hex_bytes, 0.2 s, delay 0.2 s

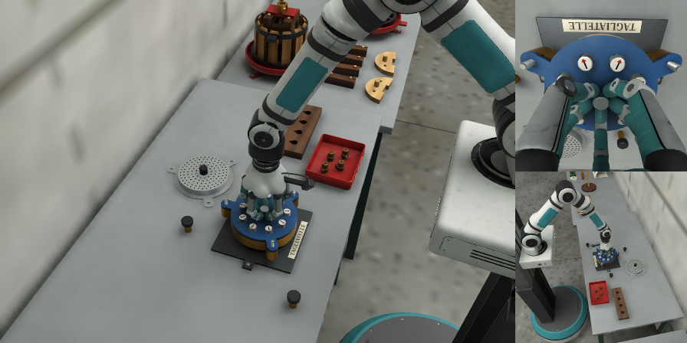R 30 928 833, 0 100 0, -95 0 -30, 20, tips 0 -18 145, 17 -5 146, 10 14 146, -11 15 146, -17 -6 146. Base. Camera 1010, 1 69 72, 100 -2 0

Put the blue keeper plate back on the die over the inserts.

7C1811704800800800C8B8008008008008008007FA7F2807800800800800800800800800800
